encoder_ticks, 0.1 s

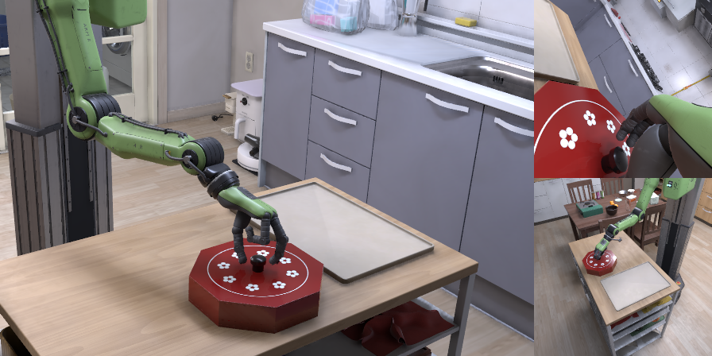R joints 18 8 75 -41 -16, 638 -253 82, 27 -30 -92, 96 21 21, 48, tips 15 15 124, 24 78 126, 6 79 125, -10 40 66. Torso joints 845. Base. Camera 1262 -1359 788, -45 80 -39, 86 51 5
2256,2138,2897,1584,1864,48,15,15,124,24,78,126,6,79,125,-10,40,66,845,0,0,2048

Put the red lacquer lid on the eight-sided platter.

2242,2141,2968,1537,1863,78,15,0,124,24,94,126,6,93,125,-10,40,65,845,0,0,2048
